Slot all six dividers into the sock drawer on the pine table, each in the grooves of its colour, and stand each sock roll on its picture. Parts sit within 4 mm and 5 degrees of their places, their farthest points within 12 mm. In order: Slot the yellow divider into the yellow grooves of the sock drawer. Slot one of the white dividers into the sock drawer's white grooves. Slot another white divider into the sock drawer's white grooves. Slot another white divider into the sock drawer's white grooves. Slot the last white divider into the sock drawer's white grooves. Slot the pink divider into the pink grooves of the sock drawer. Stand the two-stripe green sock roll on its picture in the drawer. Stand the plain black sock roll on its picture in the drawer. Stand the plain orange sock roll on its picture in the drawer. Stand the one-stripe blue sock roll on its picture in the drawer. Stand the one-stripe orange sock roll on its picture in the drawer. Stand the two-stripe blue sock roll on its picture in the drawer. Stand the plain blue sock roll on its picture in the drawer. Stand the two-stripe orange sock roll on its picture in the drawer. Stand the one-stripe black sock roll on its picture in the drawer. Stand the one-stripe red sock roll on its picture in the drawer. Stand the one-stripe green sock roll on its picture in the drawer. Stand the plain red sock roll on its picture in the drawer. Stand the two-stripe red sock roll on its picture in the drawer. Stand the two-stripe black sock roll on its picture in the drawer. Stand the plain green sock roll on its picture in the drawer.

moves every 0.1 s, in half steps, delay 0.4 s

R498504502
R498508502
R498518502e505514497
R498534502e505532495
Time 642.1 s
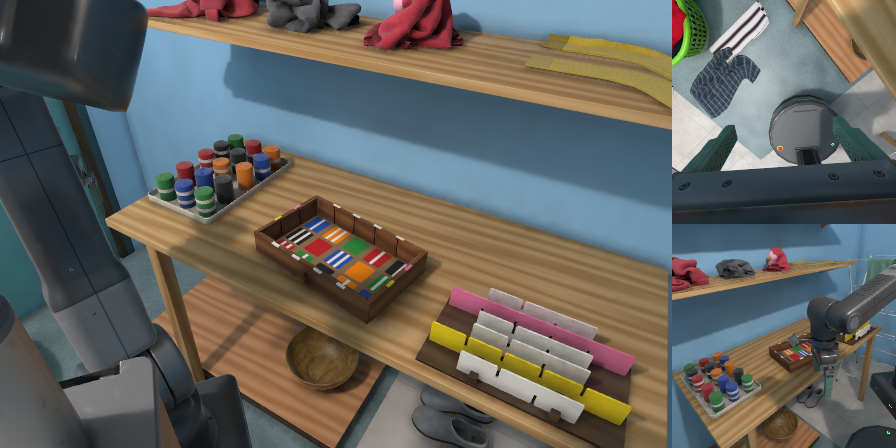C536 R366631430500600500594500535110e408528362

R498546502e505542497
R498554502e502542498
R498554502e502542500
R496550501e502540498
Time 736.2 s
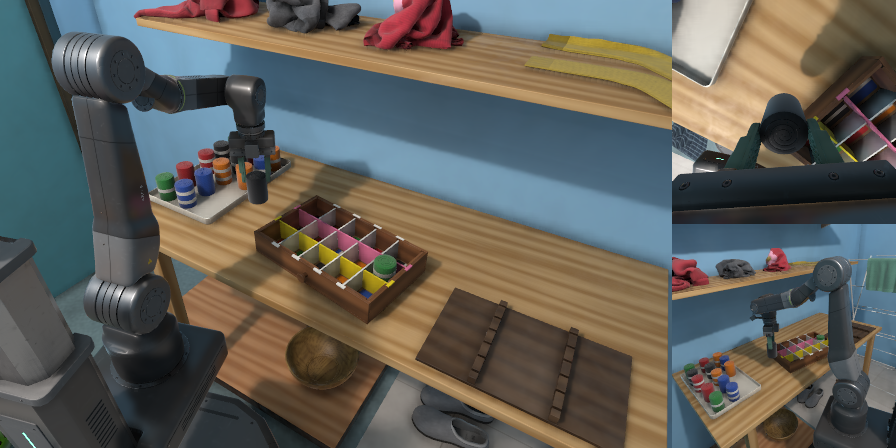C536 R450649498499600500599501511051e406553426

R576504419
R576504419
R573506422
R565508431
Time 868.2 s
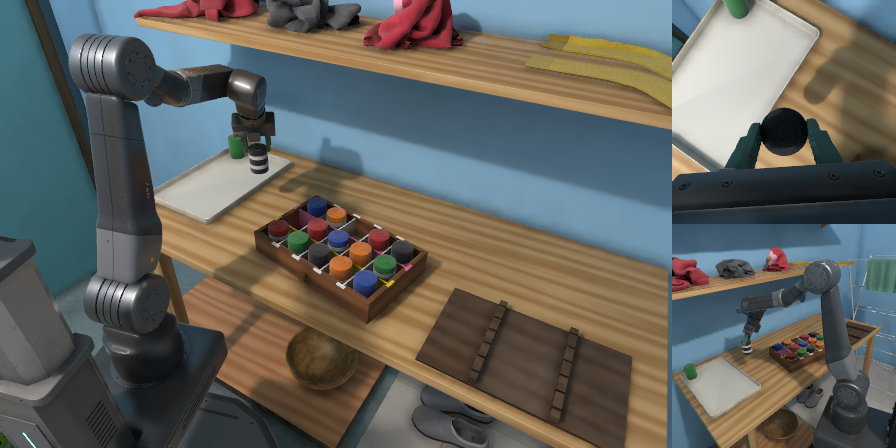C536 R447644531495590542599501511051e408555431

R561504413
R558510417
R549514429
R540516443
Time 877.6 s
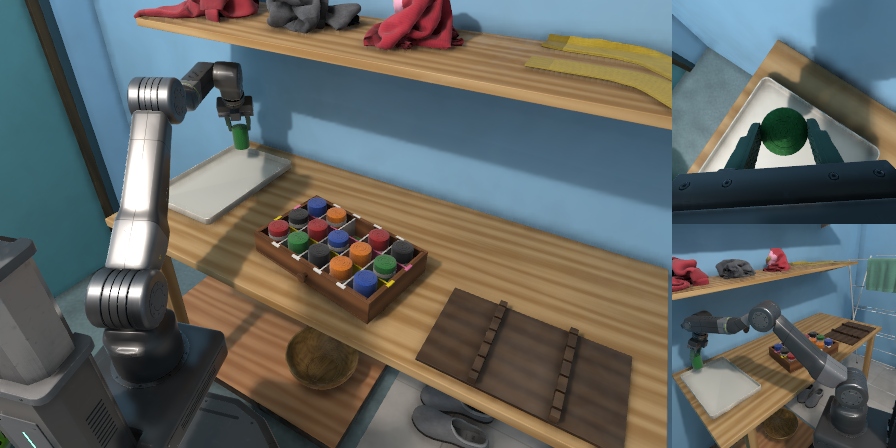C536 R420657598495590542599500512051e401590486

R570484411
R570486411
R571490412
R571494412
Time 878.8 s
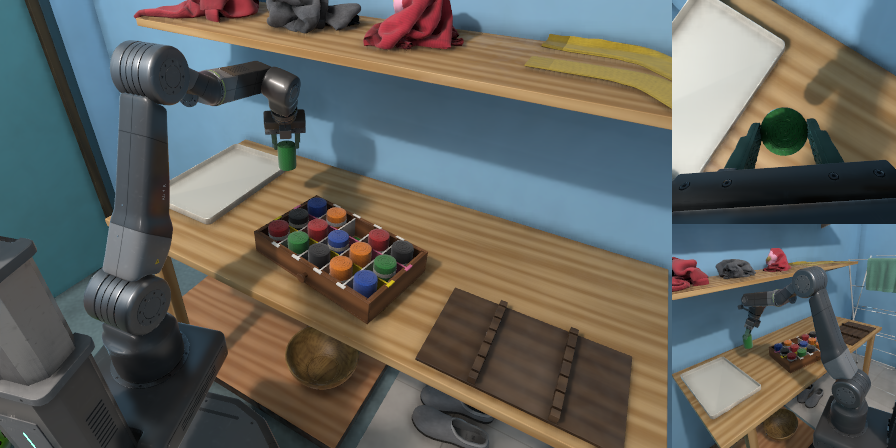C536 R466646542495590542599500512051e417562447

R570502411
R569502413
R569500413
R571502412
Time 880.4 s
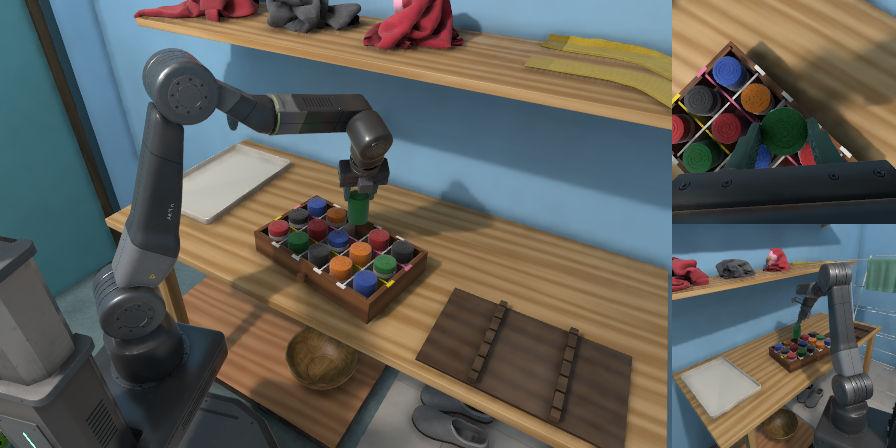C536 R514649482495591542599500512051e437560426

R498502502
hold
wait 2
R498518500
R498538498
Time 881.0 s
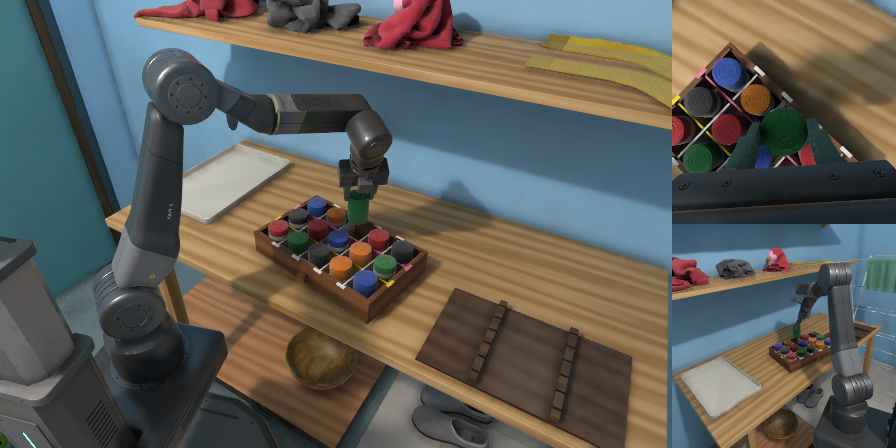C536 R514649482495591542599500511051e437560426

R498564498
R498578498
R498574500
R498562500
R498542500
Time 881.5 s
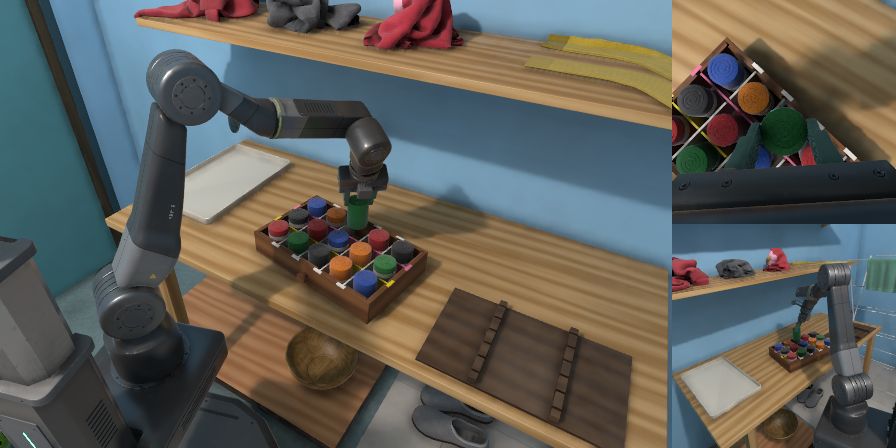C536 R514655482495591542599500511051e438561427

R498524500500500500523
R498512500
hold
hold
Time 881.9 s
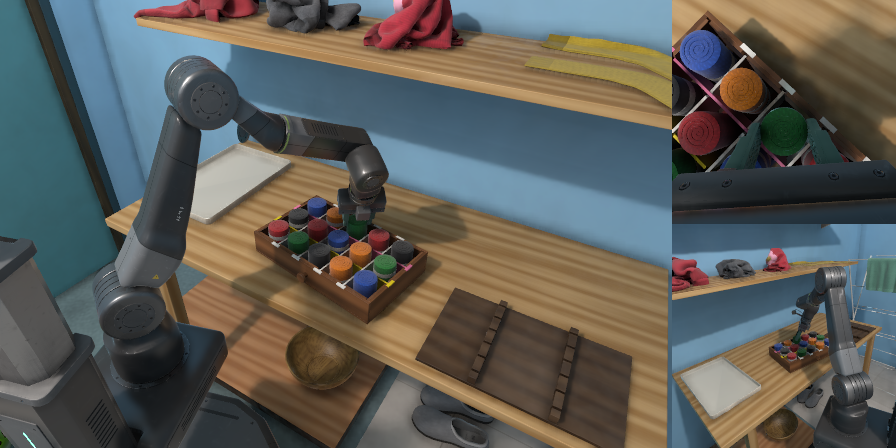C536 R514670482495591542599500511051e444565430

hold
hold
hold
hold
hold
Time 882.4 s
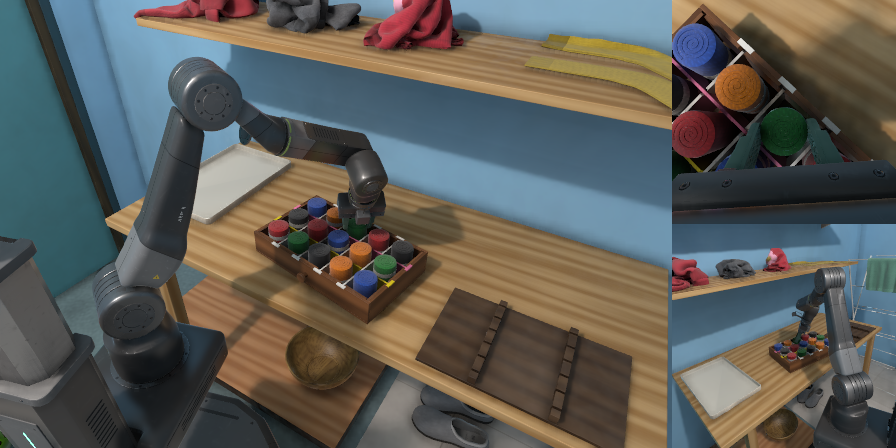C536 R514671482495590542599500511051e445565431

hold
R498488500
R498470500
R498446500
R498428498
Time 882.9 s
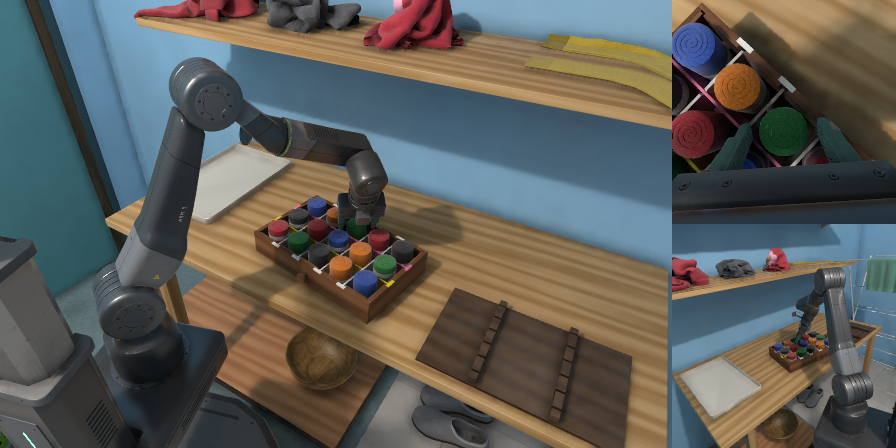C536 R514671482495591542599500511074e445565431

R495412497
R487406493
R474410486
R462424477
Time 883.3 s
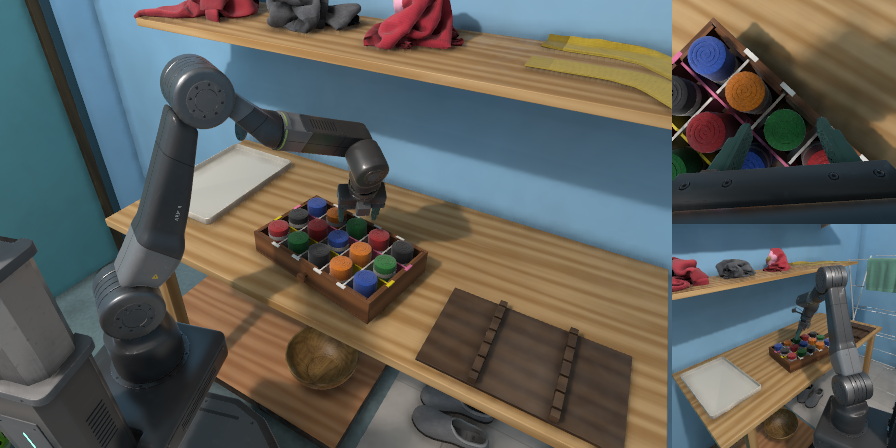C536 R514663482495590542599500511074e442563429

R446454467
R435482461
R435496461
R444500467
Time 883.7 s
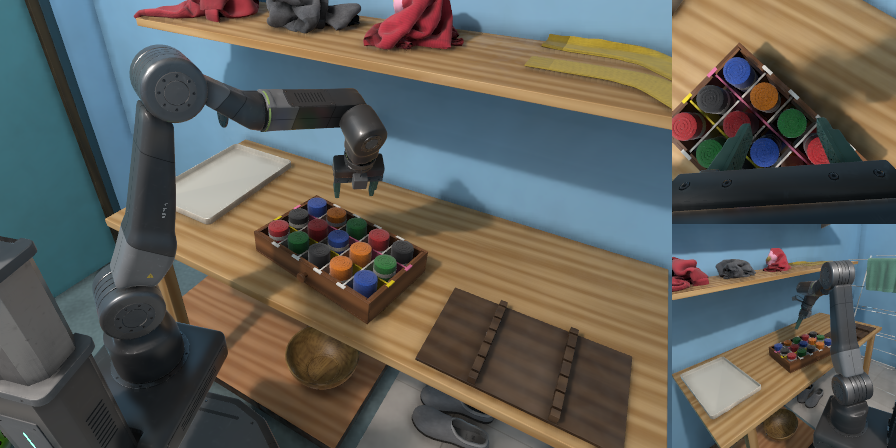C536 R509641479495591542599500511074e430557422

R460504477
R476504486
R489502493
hold
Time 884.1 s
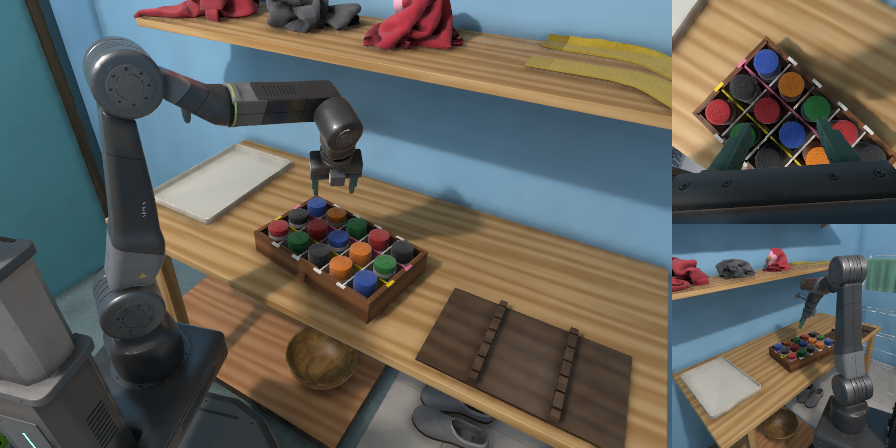C536 R496639471496590542599500511074e417553414

hold
hold
hold
hold
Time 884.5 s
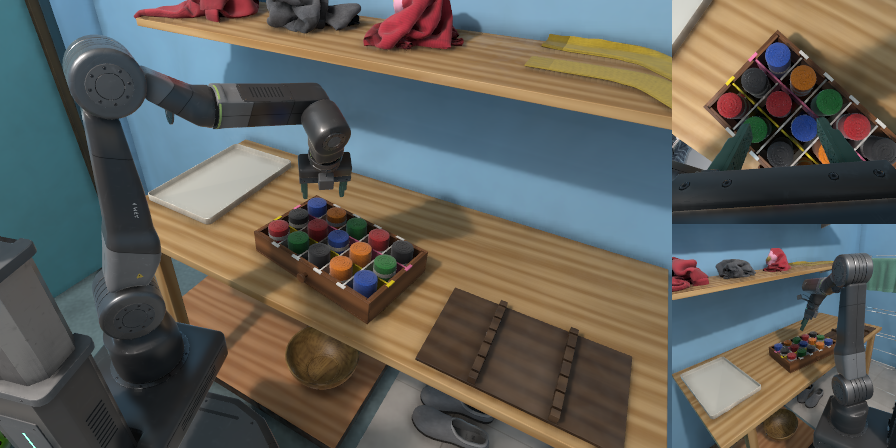C536 R493639469495590542599500511074e414552413

hold
hold
hold
hold
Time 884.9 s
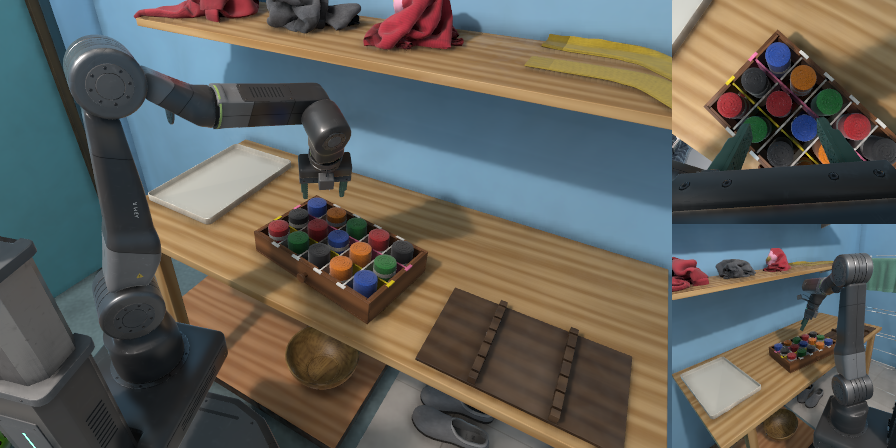C536 R493639469495590542599500511074e414552413

hold
hold
hold
hold
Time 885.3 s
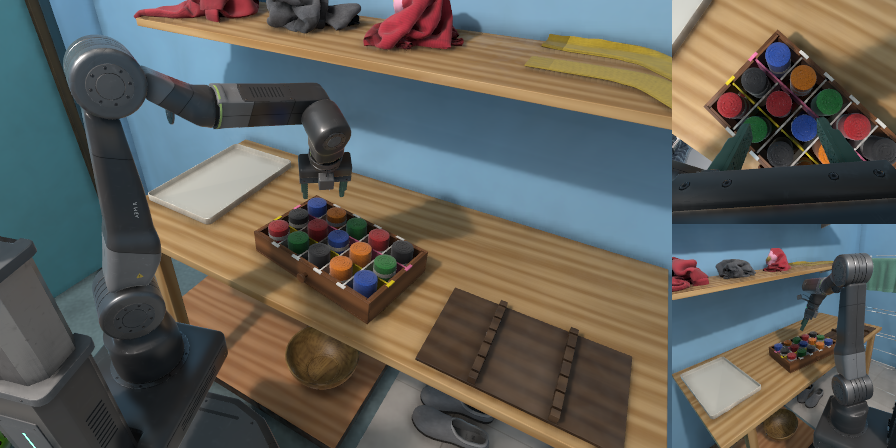C536 R493639469495591542599500511074e414552413

done
